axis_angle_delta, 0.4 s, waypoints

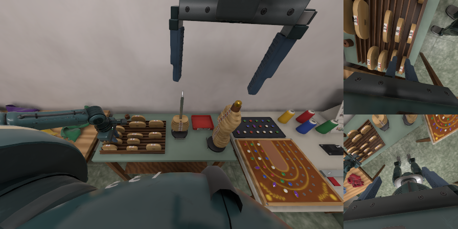R 288 15 1340, 0 0 -100, 0 -100 0, 110. L 334 423 893, 12 5 -99, -94 -32 -13, 21. Base. Head 18 46. Camera 105 25 1433, 66 22 -72, 32 -95 0

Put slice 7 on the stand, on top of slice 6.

right position: 0.0 0.0 0.0
left position: -2.6 4.0 -3.9; rotation: -0.33 0.95 0.00 7.8
head: 0.6 -0.4
